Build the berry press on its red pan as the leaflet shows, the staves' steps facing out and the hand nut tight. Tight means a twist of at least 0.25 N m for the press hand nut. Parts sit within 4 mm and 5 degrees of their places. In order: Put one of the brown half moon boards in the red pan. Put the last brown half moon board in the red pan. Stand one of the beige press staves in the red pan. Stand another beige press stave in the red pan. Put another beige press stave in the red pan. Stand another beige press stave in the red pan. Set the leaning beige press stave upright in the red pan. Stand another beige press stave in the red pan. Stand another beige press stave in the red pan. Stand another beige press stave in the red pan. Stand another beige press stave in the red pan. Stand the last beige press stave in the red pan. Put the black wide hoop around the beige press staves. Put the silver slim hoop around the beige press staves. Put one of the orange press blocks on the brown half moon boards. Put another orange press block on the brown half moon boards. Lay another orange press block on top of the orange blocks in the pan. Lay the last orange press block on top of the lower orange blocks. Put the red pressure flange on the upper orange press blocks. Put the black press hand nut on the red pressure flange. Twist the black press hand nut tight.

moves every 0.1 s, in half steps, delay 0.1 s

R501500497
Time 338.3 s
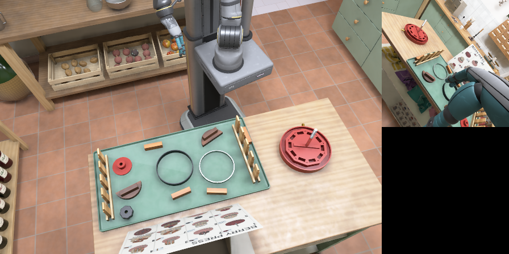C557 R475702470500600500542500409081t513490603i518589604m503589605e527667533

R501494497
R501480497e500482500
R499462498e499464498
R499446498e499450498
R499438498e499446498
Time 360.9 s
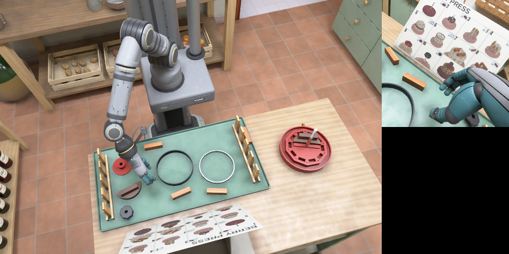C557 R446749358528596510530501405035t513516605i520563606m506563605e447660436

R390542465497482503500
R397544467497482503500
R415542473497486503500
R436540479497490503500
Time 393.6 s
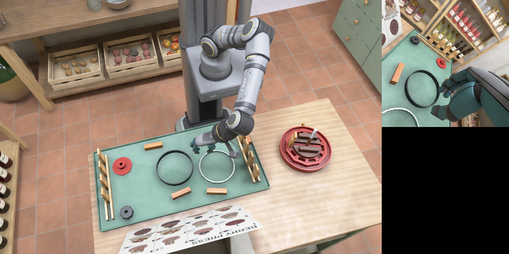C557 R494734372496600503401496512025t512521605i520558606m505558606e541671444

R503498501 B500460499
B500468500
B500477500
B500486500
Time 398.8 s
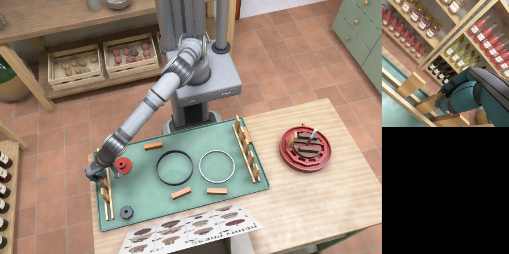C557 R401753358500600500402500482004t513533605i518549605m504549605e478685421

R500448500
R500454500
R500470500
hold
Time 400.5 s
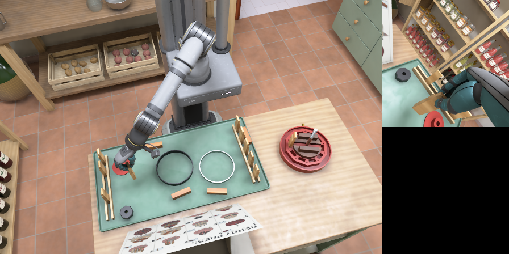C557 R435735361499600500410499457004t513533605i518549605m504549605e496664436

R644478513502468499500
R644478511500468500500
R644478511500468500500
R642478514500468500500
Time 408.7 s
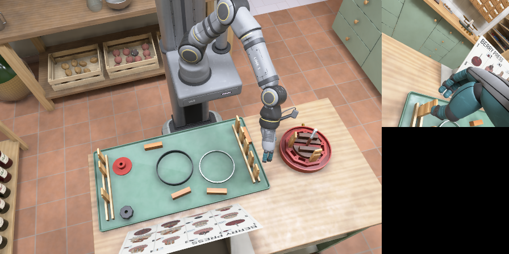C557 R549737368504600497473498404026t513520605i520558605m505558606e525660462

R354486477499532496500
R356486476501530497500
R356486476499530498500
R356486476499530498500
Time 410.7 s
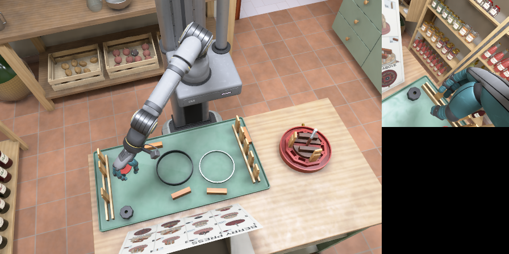C557 R433726349506599487409500458026t513520605i520558605m505558606e494664435

R374526480496526500500
R388546483496524500500
R404564485496520500500
R429582489497514499500
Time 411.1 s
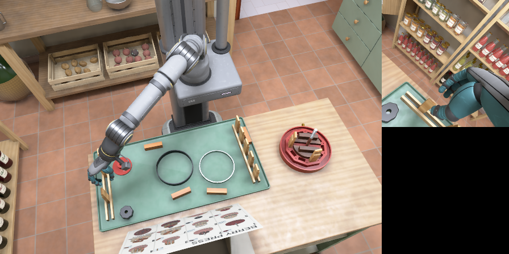C557 R413731346505599485404500472026t513520605i520558605m505558606e483675426

R452592493498510501500
R473592496
R489586498
R496574500
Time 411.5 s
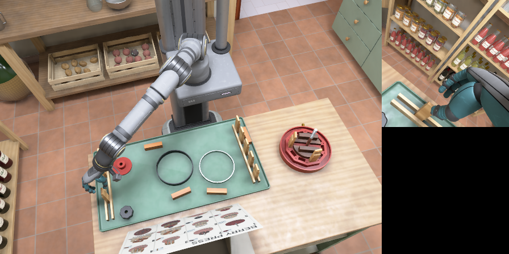C557 R405745344504599484403500477026t513520605i520558605m505558606e476685421

R500560500
R500538500
hold
hold
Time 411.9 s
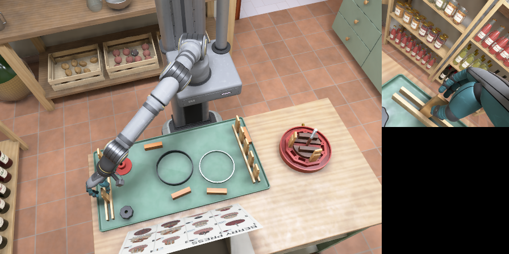C557 R404755344504599483403500477026t513520605i520558605m505558606e476689419

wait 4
R503498501
hold
hold
hold
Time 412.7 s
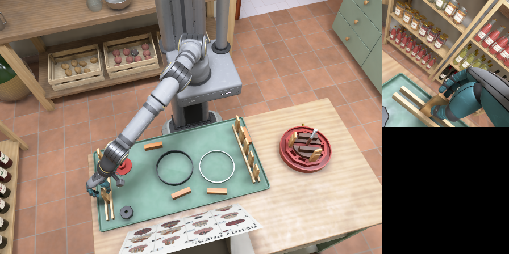C557 R405755344504599483403500477026t513520605i520558605m505558606e476689419

hold
Rt500507500i499497500m498496501
Rm498496500
Rt500507499i499497500m499495499
Rt501508499i499497500m500494498
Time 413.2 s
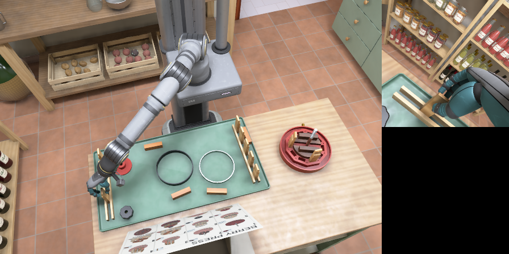C557 R405755344504599483403500477017t513525605i519555605m503555606e476689419

Rt501508499i500497500m500495499
Rt501507499i500497500m500495499
Rt501505499i500496500m500495499
Rt501508498i499496499
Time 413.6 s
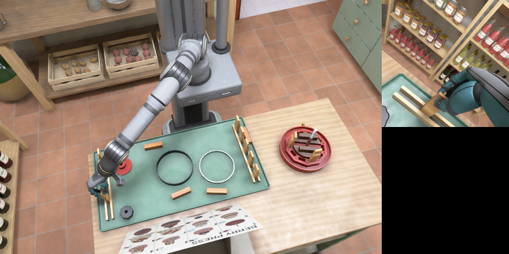C557 R405755344504599483403500477006t514532604i519552606m503550605e476689419

Rt500509497i499495499m501495498
Rt500510497i499494499
Rt499511496i500495499
hold
Rt499512496
hold
R500494500
R500482500
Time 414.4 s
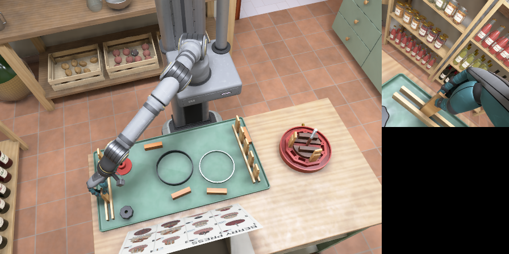C557 R405755344504599483403500477004t513534604i518550606m504549605e476689419

R500466500
R500452500
R500448500
R500450500
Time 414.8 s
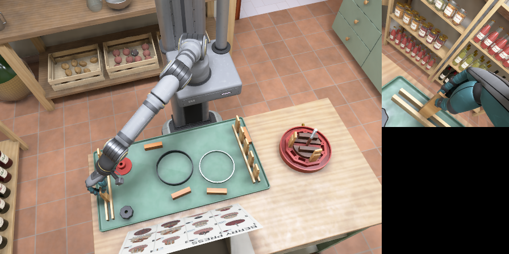C557 R405751344504599483403500477004t513534604i518550606m504550605e476688420

R500462500
hold
hold
hold
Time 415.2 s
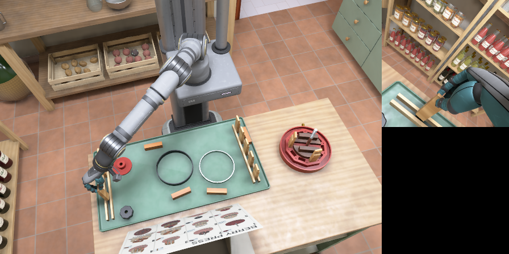C557 R405744344504599483403500477004t512534604i518550606m504550605e476685421

hold
R514490503500498500500
R532480505500496500500
R562470511501492502500
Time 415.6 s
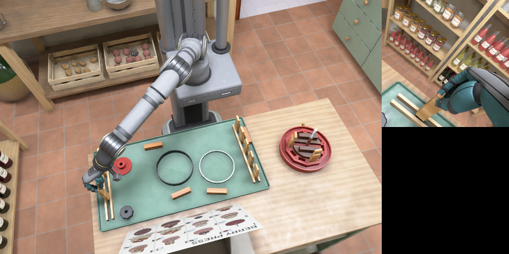C557 R405743344504599483403500477004t512534604i518550606m504550605e476685421

R589466515501488502500
R610466520501484502500
R622470522501484502500
R629472523501482502500
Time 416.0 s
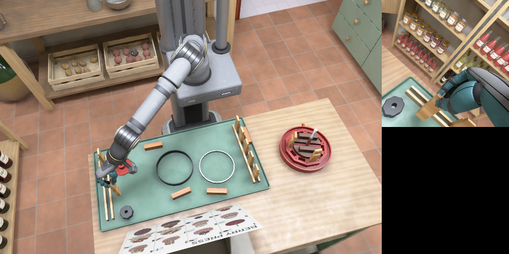C557 R420738347504599483405499470004t512534604i518550606m504550605e486676425

R633474524501482502500
R636476525501482502500
R636476525501482502500e575462561
R636478525501480504500
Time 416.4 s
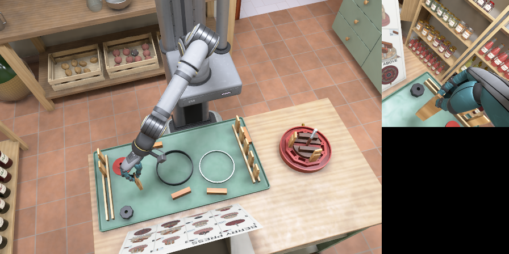C557 R441734351504599483408497461004t512534604i518550606m504550605e499666434

R635478523501480504500
R635478523500480504500
R635478523499482503500
R636480525501482502500
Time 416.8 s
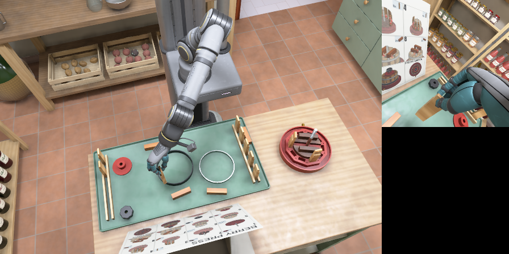C557 R464730355503599483413495451004t512534604i518550606m504550605e510661445

R636480525501482502500
R635480523501480502500
R635482523499480503500
R635482523499480503500
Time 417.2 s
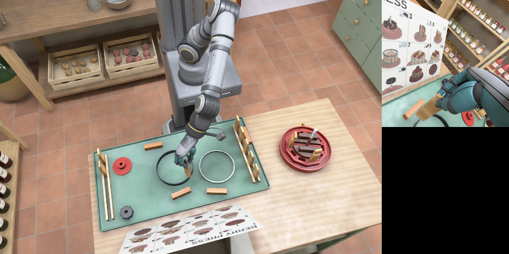C557 R486727359504599483419493442004t512534604i518550606m504550605e517658456

R635484523499482503500
R635484523501482502500
R636486525501482502500
R636488525499480503500
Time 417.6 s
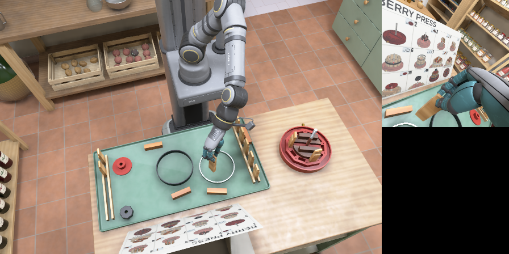C557 R509724363504598483426492434004t512534604i518550606m504550605e522658464

R636488525499480503500
R635490523499480503500
R635492523499480503500
R637496522499480503500
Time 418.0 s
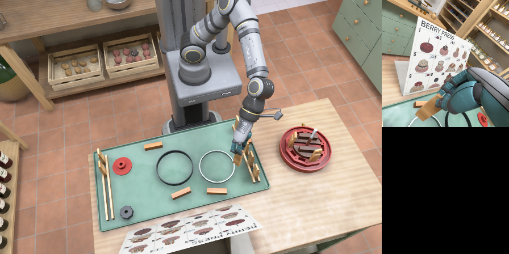C557 R531722367504598483434490426004t512534604i518550606m504550605e526660470

R635498523499480503500
R636500525498480501500
R636502525498480501500
R636506525498480501500
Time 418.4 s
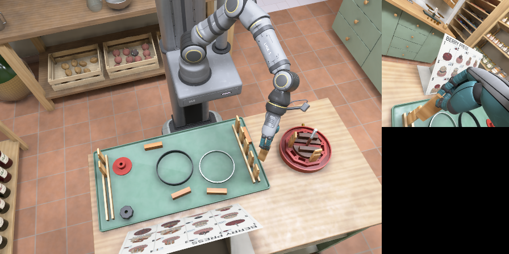C557 R554722371504598482443488419004t512534604i518550606m504550605e532663472

R635512523498482501500
R633518522498482501500
R628526522498482501500
R619542521498482501500
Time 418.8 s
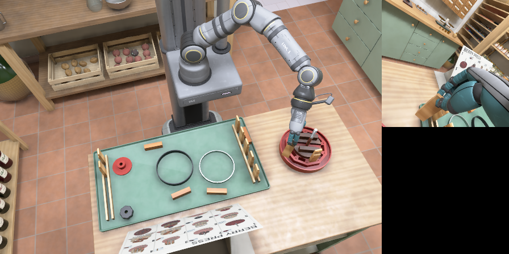C557 R576724375505598482451486414004t512534604i518550606m504550605e539670471

R603556518498484501500
R574572514498488501500
R544580509
R521574505
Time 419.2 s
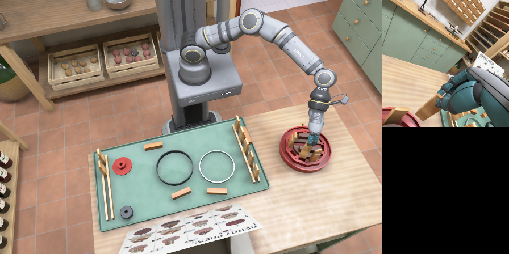C557 R593734378505598481459485410004t512534604i518550606m504550605e545679469

R508558503
R501536502
R499518503
R498506501
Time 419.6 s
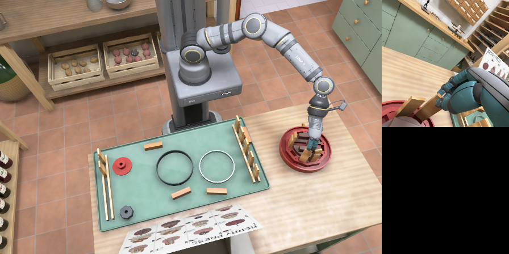C557 R594743378506598481460485410004t512534604i518550606m504550605e548684469

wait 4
R497498499
R497498497
hold
hold
hold
R497502503500498500500
R498504507501496502500
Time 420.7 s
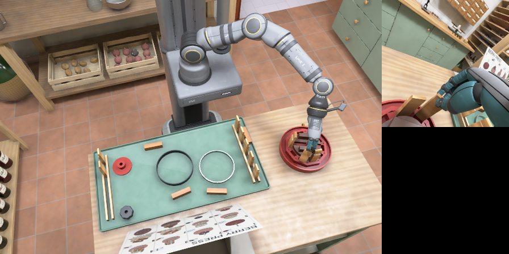C557 R594743378506598481460485410004t512534604i518550606m504550605e548684469

R498506507
R500510504
R498512501
R498512501
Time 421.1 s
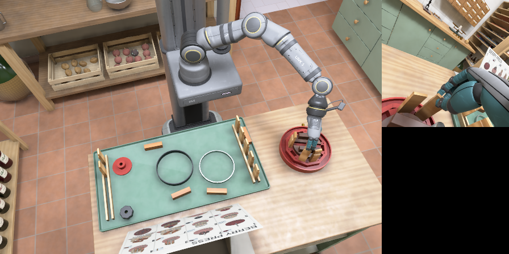C557 R594744379505598481461485409004t512534604i518550606m504550605e548684470

R497512499
R497516499
R499522498500500500500
R497524499
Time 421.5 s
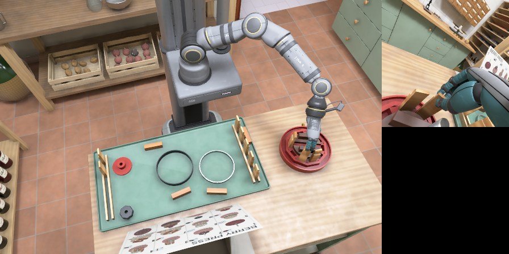C557 R594746380505598481461485409004t512534604i518550606m504550605e548685470

R497528499
R497530499t500504498
R499530498t500505498m500498500
hold
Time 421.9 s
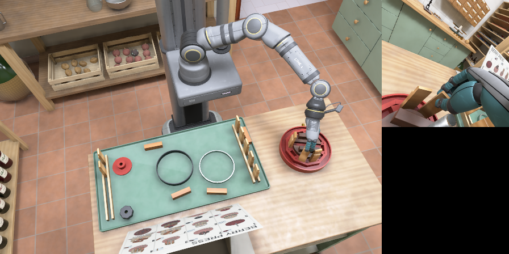C557 R594748380506598480462484409004t513532605i518550606m504547602e549686470

hold
Rt499509497i500499500
R493520494t499508497
hold
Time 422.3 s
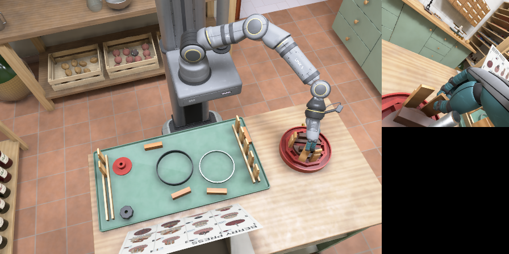C557 R595749380506598480462484409004t512528605i518546605m504543600e549687470

R493514494
R493504494
R495492491
R495482491
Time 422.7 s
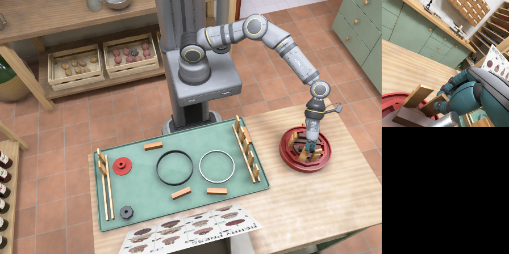C557 R594749380506598481462484409005t512528605i518546605m504543600e549686470

R495478491500500500500
Rt500506498m500499500
Rt501504498m500496498
hold
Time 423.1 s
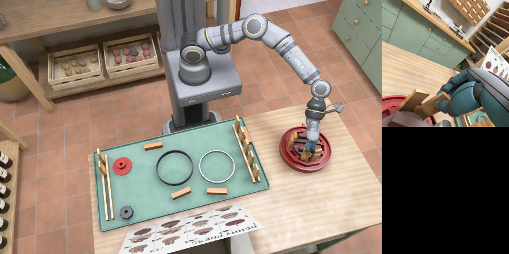C557 R594747379505598481461484409005t511531604i518548605m504548604e548685470

Rt501504499
Ri500499500
hold
R499498498
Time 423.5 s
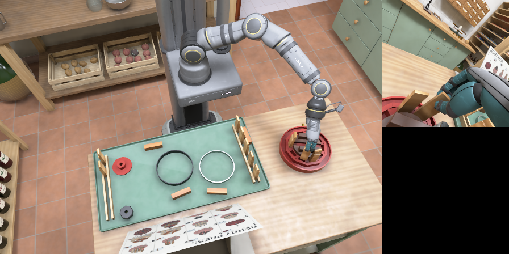C557 R594746379505598481461484409005t512530604i518548605m504547603e548685470

R499496498503498501500
R499496498504498500500
R499496496505498502500
R499498496505498502500
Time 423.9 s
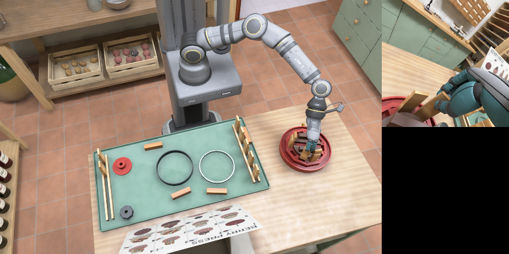C557 R594746379505598482462485409005t512530604i518548606m504547603e548685469

R499498496505498502500
R499498498504498500500
R499496498504498500500
R499496498505498502500
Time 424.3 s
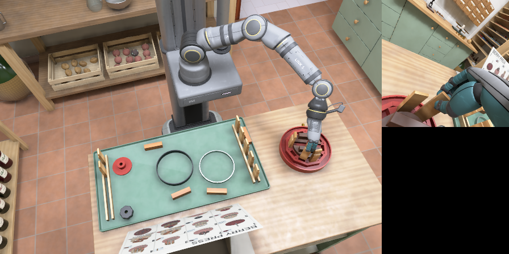C557 R594746378504599485463487408005t512530604i518548606m504547603e548685467

R499496496505498502500
hold
hold
hold
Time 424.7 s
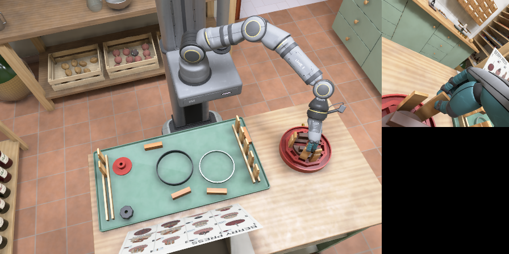C557 R594745378503599487464489407005t512530604i518548606m504547603e548684466

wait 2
R498500501499498498500
hold
R498498501499496498500
R497498499499496498500
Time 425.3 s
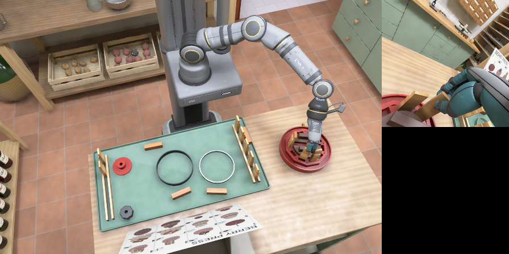C557 R594745378504599487465489407005t512530604i518548606m504547603e547684466

R496498500499496498500
hold
hold
hold
